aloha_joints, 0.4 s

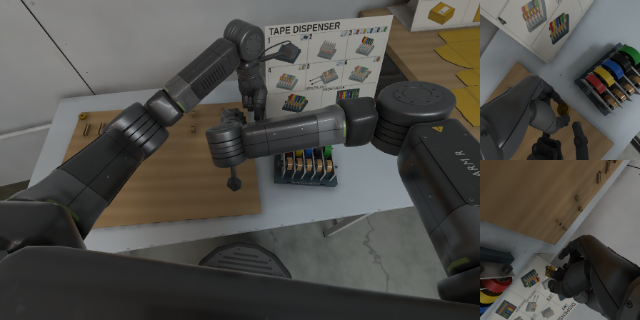R joints 80 5 -103 104 24 -93 7, 464 26 151, 68 -60 -41, 41 78 -47, 30, tips 15 16 124, 16 78 126, 6 44 75, -10 40 66, -21 39 59. L joints 63 7 -50 68 58 -101 43, 492 6 140, -64 -12 -76, -77 15 62, 12, tips 15 -27 124, 15 -62 126, 6 -45 62, -10 -43 56, -22 -42 51. Torso joints 298. Base. Head 7 58. Camera 79 9 622, 50 7 -87, 12 -99 0
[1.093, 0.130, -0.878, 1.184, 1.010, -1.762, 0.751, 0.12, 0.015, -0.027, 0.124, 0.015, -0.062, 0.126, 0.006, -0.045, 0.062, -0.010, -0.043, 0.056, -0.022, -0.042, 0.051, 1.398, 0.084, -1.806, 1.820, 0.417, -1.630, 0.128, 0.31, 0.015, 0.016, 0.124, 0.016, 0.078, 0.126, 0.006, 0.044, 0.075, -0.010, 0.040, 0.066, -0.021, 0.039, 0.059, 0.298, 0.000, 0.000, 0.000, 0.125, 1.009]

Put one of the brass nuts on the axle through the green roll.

[1.094, 0.130, -0.878, 1.184, 1.010, -1.763, 0.751, 0.00, 0.017, -0.041, 0.120, 0.017, -0.048, 0.121, 0.006, -0.045, 0.062, -0.010, -0.044, 0.055, -0.021, -0.041, 0.051, 1.390, 0.135, -1.798, 1.792, 0.430, -1.562, 0.101, 0.20, 0.015, 0.023, 0.124, 0.016, 0.069, 0.126, 0.006, 0.044, 0.075, -0.010, 0.040, 0.066, -0.022, 0.039, 0.060, 0.298, 0.000, 0.000, 0.000, 0.122, 1.008]
